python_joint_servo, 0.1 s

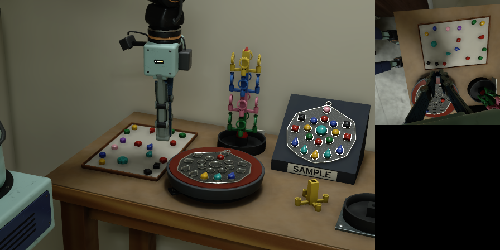R joints -11 39 -32 102 26 47 48, 514 -109 93, -1 0 -100, 99 15 -1, 13. Torso joints 412. Base. Camera -563 -524 575, 88 30 -38, 33 -94 2
arm.servo_j([-0.195, 0.674, -0.551, 1.781, 0.459, 0.825, 0.840])
arm.gripper.move(0.013)
torso.move(0.412)
base.move(0.000, 0.000, 0.000)

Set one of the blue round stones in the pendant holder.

arm.servo_j([-0.100, 0.689, -0.552, 1.735, 0.455, 0.855, 0.745])
arm.gripper.move(0.009)
